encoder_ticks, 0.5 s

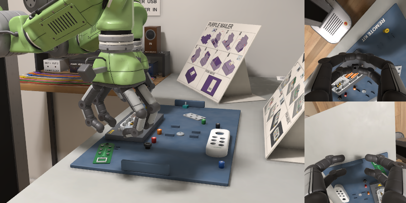R joints 16 -22 80 55 121 147 -60, 459 -307 108, 0 0 -100, -97 26 0, 43, tips 18 -30 131, 18 29 131, -18 29 131, -18 -29 131. L joints -22 -38 60 92 115 153 1, 346 91 60, 0 1 -100, 72 69 0, 0, tips 18 8 131, 18 -5 131, -18 -14 131, -18 14 131. Torso joints 706. Base. Camera 692 -898 331, -27 93 -25, 96 28 -1
2231,1793,2957,2675,3421,3720,1361,43,18,-30,131,18,29,131,-18,29,131,-18,-29,131,1797,1616,2733,3098,3361,3788,2061,0,18,8,131,18,-5,131,-18,-14,131,-18,14,131,706,0,0,2048

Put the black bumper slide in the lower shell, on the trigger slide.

2232,1790,2958,2676,3421,3720,1360,43,18,-30,131,18,30,131,-18,29,131,-18,-29,130,1634,1810,2745,2874,3404,3738,1854,0,18,7,130,18,-1,129,-18,-11,129,-18,10,129,706,0,0,2048
